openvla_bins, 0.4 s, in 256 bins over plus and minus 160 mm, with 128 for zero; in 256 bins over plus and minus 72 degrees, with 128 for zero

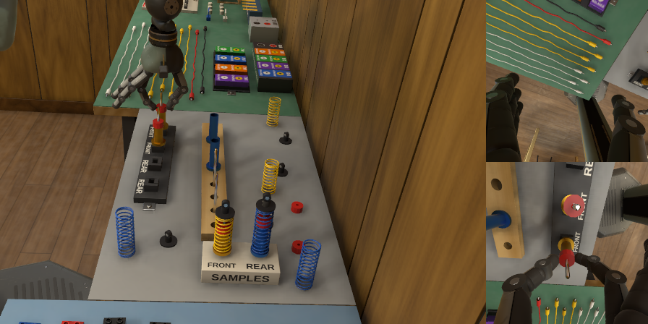R -187 -134 1148, -11 83 55, -97 3 -25, 20, tips 0 -20 145, 23 101 130, 0 18 146, -23 103 129. L -250 -452 1314, -8 83 55, 37 54 -76, 126, tips 0 76 145, 23 -74 147, 0 -74 147, -23 -74 147. Base. Camera 1451, 8 -83 -55

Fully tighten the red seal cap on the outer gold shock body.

128 128 128 128 128 128 2 128 152 114 128 123 133 128 94 105 128 120 134 128 128 128 128 128 128 255 128 128 128 128 128 128 128 128 128 128 128 128 128 128 128
